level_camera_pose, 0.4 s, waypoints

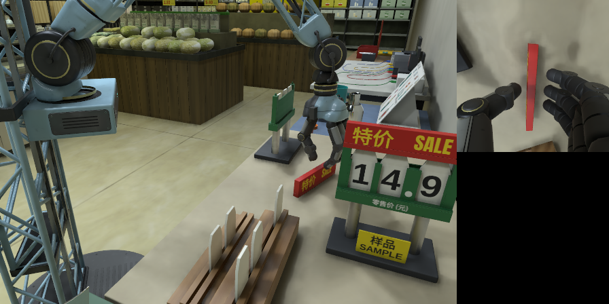R 268 386 851, 7 100 -7, 71 -9 -70, 37, tips 0 -32 176, 30 30 178, 0 29 178, -30 30 178. Camera 466, 0 40 92, 100 0 0
R567596463507600493571491430037t500500500i500500500m500500500r500500500

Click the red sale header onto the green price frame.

R567605463507600493571491430025t500506499i500496500m500495499r500496500
